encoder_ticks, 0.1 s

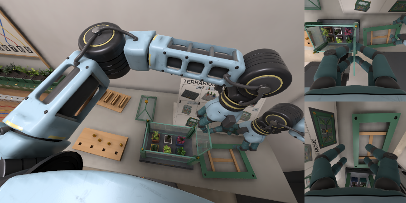R joints 96 78 -114 121 -99 74 31, 384 -318 120, 1 0 -100, -97 -23 -1, 46, tips 19 -31 131, 19 31 131, -19 30 131, -19 -30 131. L joints 105 -6 -89 89 -75 91 12, 329 -125 283, -1 2 -100, 11 -99 -2, 0, tips 19 5 130, 19 -8 130, -19 -8 130, -19 5 130. Torso joints 763. Base. Head 15 53. Camera 125 16 635, 58 16 -80, 26 -97 0
3142,2940,752,3430,926,2887,2395,46,19,-31,131,19,31,131,-19,30,131,-19,-30,131,3239,1976,1035,3063,1194,3080,2186,0,19,5,130,19,-8,130,-19,-8,130,-19,5,130,763,0,0,2048,2217,2651

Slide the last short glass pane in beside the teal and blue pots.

3142,2940,752,3431,925,2887,2395,45,19,-31,131,19,31,131,-19,30,131,-19,-30,131,3229,1975,1024,3066,1185,3068,2187,0,19,-19,114,19,30,98,-19,30,99,-19,-31,99,763,0,0,2048,2217,2651
